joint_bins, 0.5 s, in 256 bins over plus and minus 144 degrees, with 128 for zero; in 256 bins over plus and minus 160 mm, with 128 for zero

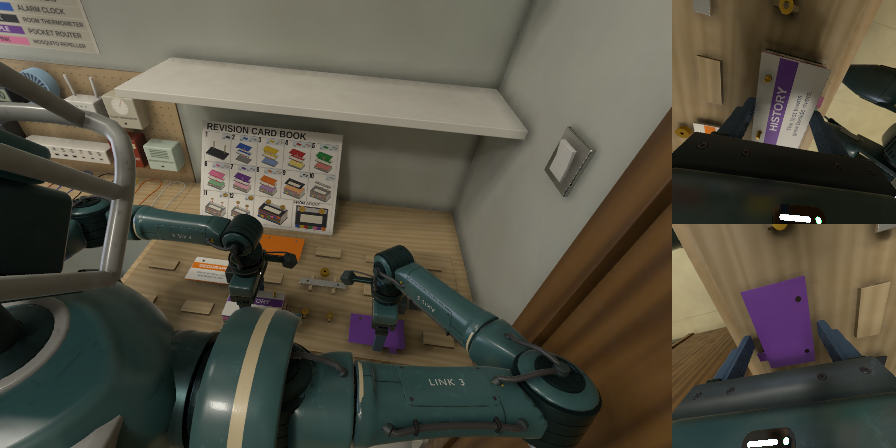R joints 75 87 -90 121 -99 78 -53, 334 -385 36, 0 0 -100, 100 -3 0, 88. L joints 78 -2 -87 95 -102 94 5, 342 -100 65, 0 0 -100, -100 2 0, 75. Torso joints 346. Base. Camera -96 -286 700, 76 3 -65, 9 -99 6

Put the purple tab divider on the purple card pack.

127 128 128 128 127 127 128 165 127 128 128 127 128 127 128 209 128 128 128 128
